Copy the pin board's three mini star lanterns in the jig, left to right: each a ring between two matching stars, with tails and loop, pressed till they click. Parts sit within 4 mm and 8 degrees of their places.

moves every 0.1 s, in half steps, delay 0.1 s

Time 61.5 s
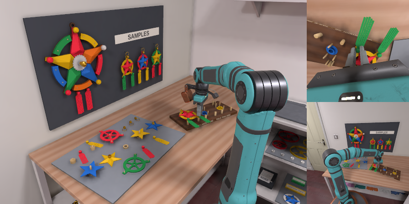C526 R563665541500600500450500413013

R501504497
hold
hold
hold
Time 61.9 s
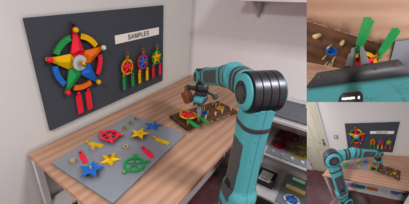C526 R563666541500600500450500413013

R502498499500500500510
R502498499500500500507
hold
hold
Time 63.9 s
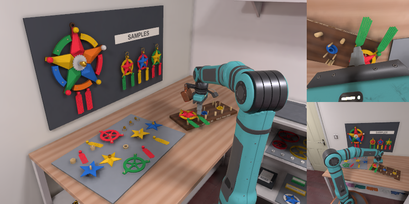C526 R562664541500600500450500413000

R502532499
R501536497
R501536497
R501538497
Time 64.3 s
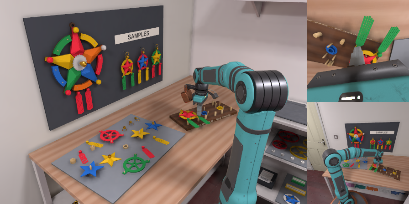C526 R562665541500600501450501413000

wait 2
R501518497
R496498498497500499526
R476476495498498501500
R451456491500494500500
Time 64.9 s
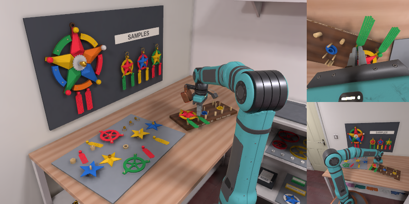C526 R560663541500600500451500413026

R426454487500484500500
R413470484500474500500
R415486488501464502500
R426494488501460502500
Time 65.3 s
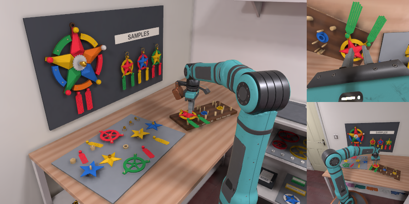C526 R547658539501600500463500407026

R435496489501458502500
R438498490500456500500
R438496491500456500500
R439498490500456500500
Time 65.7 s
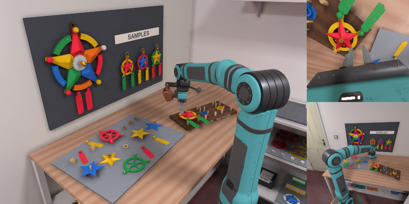C526 R533658537501600500493500400026

R439498490498458502500
R440498490498458502500
R438496492500458502500
R439496490500456500500
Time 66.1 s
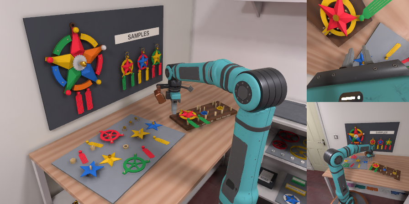C526 R523658536500600500517500401026

R439498489500456500500
R438498491500456500500
R440498491499458502500
R439496490499458502500
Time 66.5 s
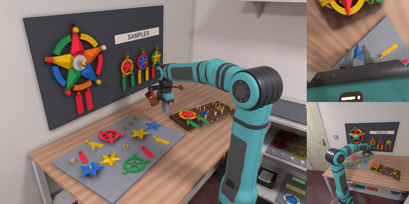C526 R510658535501600500547500412026

R440498491499458502500
R439498490502456501500
R439498490502456501500
R439496491500458500500
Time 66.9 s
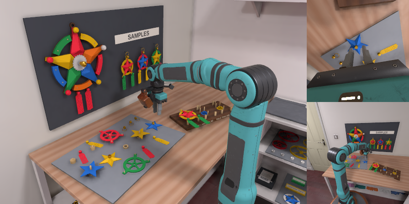C526 R501658534500600500567500426026

R439496491499458501500
R438498491499458501500
R438498489500456500500
R438498491500456500500
